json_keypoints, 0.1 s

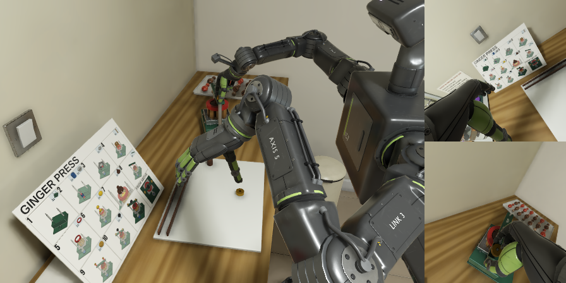R 489 -440 203, 28 10 -95, 33 -94 0, 25, tips 15 19 125, 15 74 125, 7 44 74, -10 40 66, -21 39 59. L 449 195 307, 0 0 -100, -100 0 0, 96, tips 15 12 123, 21 -106 124, 4 -106 125, -13 -107 122, -28 -104 102. Base. Camera 385 726 736, 9 -84 -54, -99 -11 -1
{"right": {"points": [455.6, -452.3, 317.6, 481.8, -419.0, 203.1, 496.6, -461.2, 203.0], "thumb": [15.1, 19.1, 124.6], "index": [15.0, 73.9, 125.3], "middle": [6.6, 43.7, 74.0], "ring": [-10.1, 40.3, 65.8], "little": [-21.4, 38.8, 59.4]}, "left": {"points": [449.4, 195.4, 427.0, 391.0, 195.2, 307.2, 507.0, 195.4, 306.8], "thumb": [15.0, 12.0, 123.1], "index": [21.1, -105.6, 124.2], "middle": [4.0, -106.2, 125.3], "ring": [-12.6, -106.9, 121.5], "little": [-28.2, -104.4, 102.2]}, "base": [0.0, 0.0, 0.000]}

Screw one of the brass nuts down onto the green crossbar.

{"right": {"points": [452.1, -458.4, 318.0, 473.8, -424.8, 202.7, 490.8, -466.4, 202.5], "thumb": [14.6, 19.0, 124.7], "index": [14.4, 74.5, 125.2], "middle": [6.6, 43.8, 73.4], "ring": [-10.4, 40.4, 65.5], "little": [-21.2, 38.8, 59.4]}, "left": {"points": [448.9, 194.9, 427.2, 390.6, 194.8, 307.4, 506.6, 194.9, 307.1]}, "base": [0.0, -0.1, 0.000]}
